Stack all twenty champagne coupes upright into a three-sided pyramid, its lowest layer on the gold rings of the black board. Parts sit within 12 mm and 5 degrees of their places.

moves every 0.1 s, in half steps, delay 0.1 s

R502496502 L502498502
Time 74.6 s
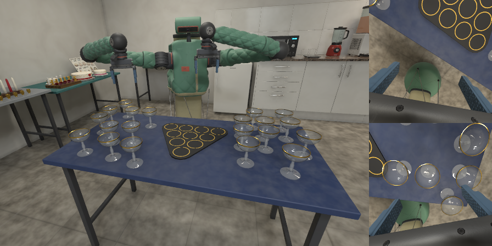C524 R414557518500600500400500491110e328520609 L532547527500600500400500491110e649522565

B502503497
B507511489
B514521478
B522531467
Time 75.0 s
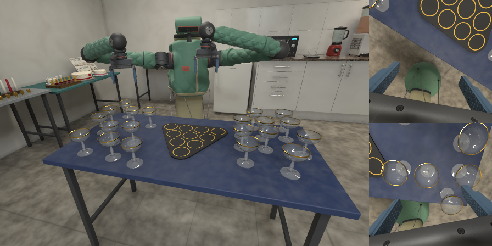C524 R413556519500600500400500493110e329520610 L532547526501600500400501493110e649522562

B528539458
B533545450
B535549446
B538552443
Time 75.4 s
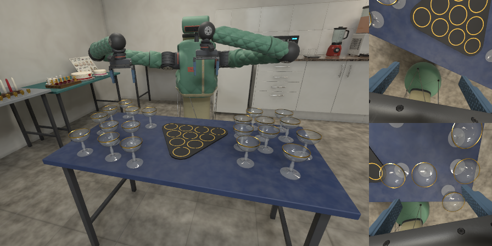C524 R411556521500600500400500506110e338520621 L529548512500600500400500506110e650522537

L501496504 B536550446
B535548447
B530543454
B525536462
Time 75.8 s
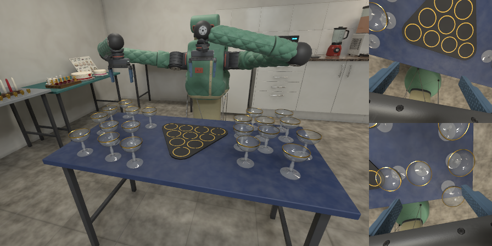C524 R408556525500600500402500521110e351520636 L523547498500600500402500521110e646522503

B518526472
B511516483
hold
hold
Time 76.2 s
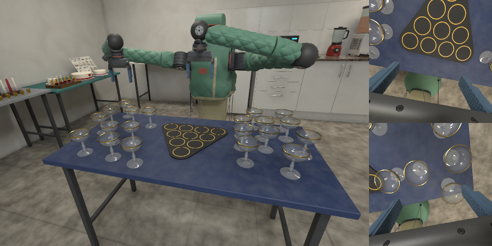C524 R407556527500600500404500528110e360521643 L520547492500600500404500528110e642521485

hold
hold
hold
hold
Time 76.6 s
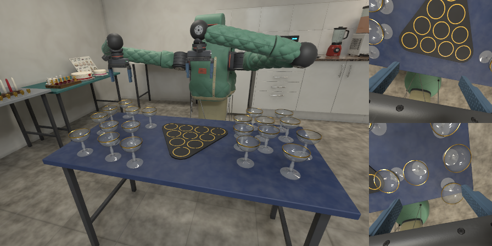C524 R406556527500600500404500528110e360520643 L520547492500600500404500528110e642522484

hold
hold
hold
L503498501 E511500
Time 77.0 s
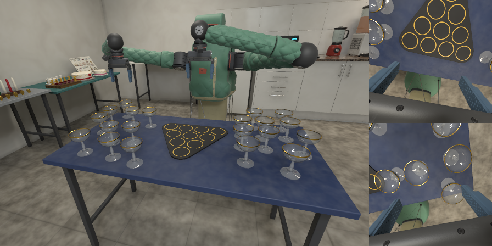C524 R407556527500600500404500528110e360520642 L520547492500600500404500528110e642522484

E529500
E542500
E539500
hold
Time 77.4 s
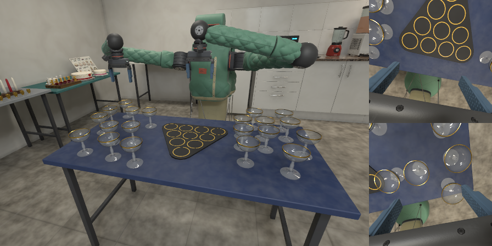C524 R407556527500600500404500528110e360520642 L520547492500600500404500528110e642522485

hold
hold
hold
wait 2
R506498500500502500492 L508500491500498500492e505490503
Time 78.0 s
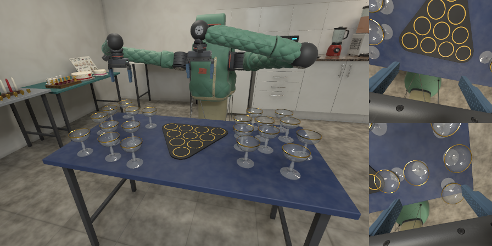C524 R407556527500600500404500528110e360520642 L520547492500600500404500528110e642522485

R512500499500506500500 L517504479500496500500e519474509
R522506496500510500500 L529516456501494502500e530490510
R529512492500514500500 L540526436501494502500e533516507
R538524487500516500500 L549540417500492500500
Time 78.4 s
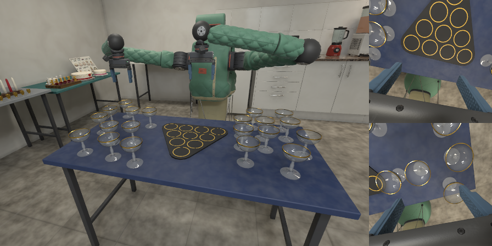C524 R408557526500600500405500532102e360520641 L523549487500600500403500526102e647518486

R546530485500518500500 L552546412498492501500
R550538486500518500500 L554548412498492501500
R554540484498518501500 L554546412498490501500
R556542484498518501500 L553546410500490500500
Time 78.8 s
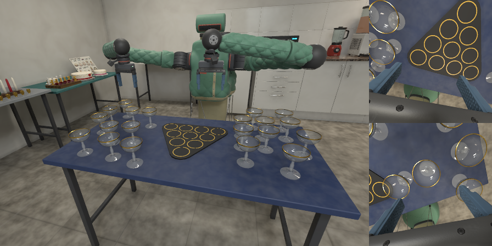C524 R417564523500600500410500544102e360519635 L533559469500600500402500520102e656525488

R556542484500518500500e510492447 L555548409500490500500e522526504
R555542482500518500500 L553550410498492501500
R554542484500518500500 L553548412498492501500
R556544484500518500500 L553550412498490501500
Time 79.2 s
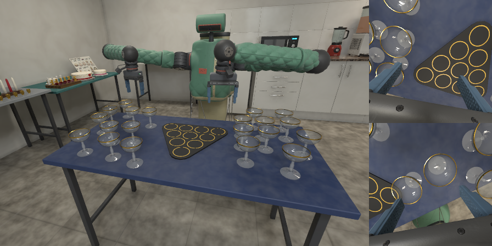C524 R428574519500600500416500555102e362518627 L543569450500600501401500513102e663530490

R554544484500518500500 L553550410500490500500
R550540486500518500500e513498444 L552548412498492501500
R546536487499518498500 L552548414498492499500
R538530489500516500500 L549542419498490499500
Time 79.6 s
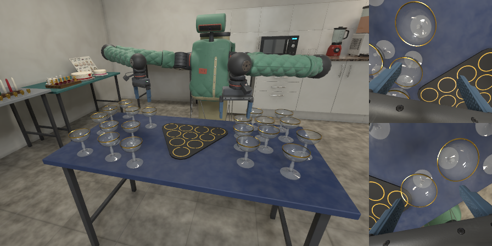C524 R439583515500600501425499566102e364518617 L554580431499600501400499507102e665536491

R529522492498514501500 L540538430500492500500
R519514494498512501500 L531528447498494501500
R514508498500508500500 L520516469498496501500
R507502502500504500500 L509502489
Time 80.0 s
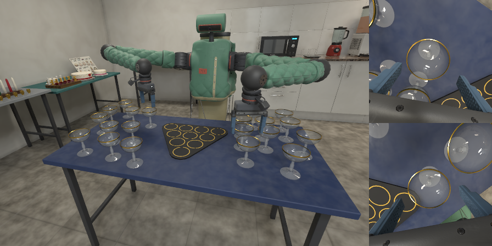C524 R445589513500600500432500573102e365519611 L563589416500600501400500501102e665540491

R503498503
R501496502
hold
hold
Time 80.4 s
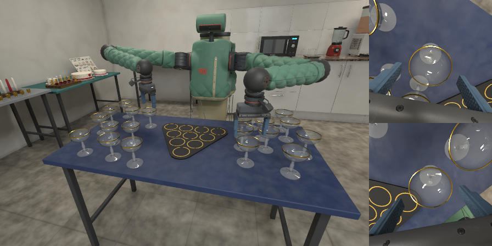C524 R446590513500600500433500575102e366519610 L564590414500600500400500500102e665540491

hold
hold
R503494503 L501494502
hold
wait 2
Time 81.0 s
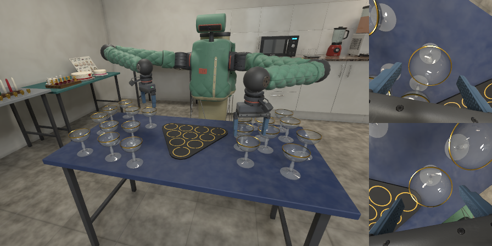C524 R446589513500600500433500575102e366518610 L564589414500600500400500500102e665540491

R498512501
R496528499
R496540499
R498540501e502512485
R501532502
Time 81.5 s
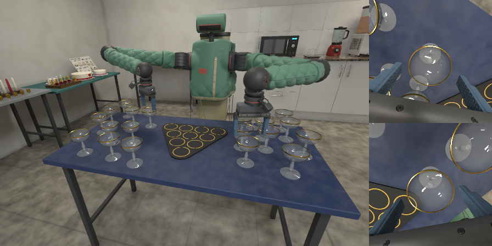C524 R445594513500600500433500575102e365521609 L564590414500600500400500500102e665540491

R502522501 L503496503
R502512501
R502504501499500498485
R501500502
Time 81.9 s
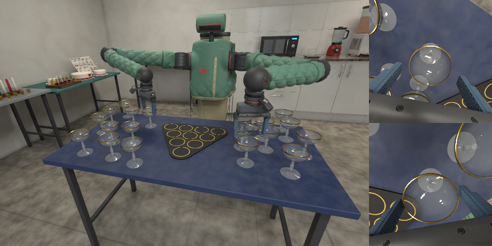C524 R445600513500600500433500575102e366522608 L564589414500600500400500500102e665540491

R501500502500500500500
L501498502
R501496502
R501488502500500500495
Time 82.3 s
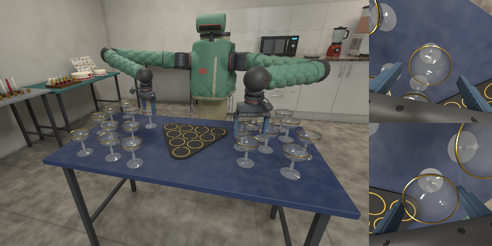C524 R445600513500600500433500575091e365522608 L564589414500600500400500500102e665540491

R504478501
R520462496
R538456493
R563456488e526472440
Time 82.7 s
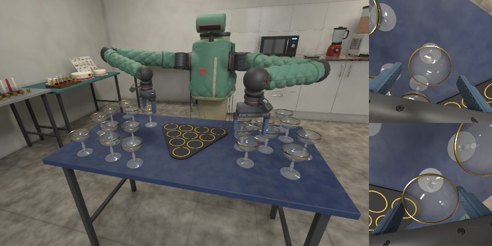C524 R446597512500600500433500575091e366521608 L564590414500600500400500500102e665540491

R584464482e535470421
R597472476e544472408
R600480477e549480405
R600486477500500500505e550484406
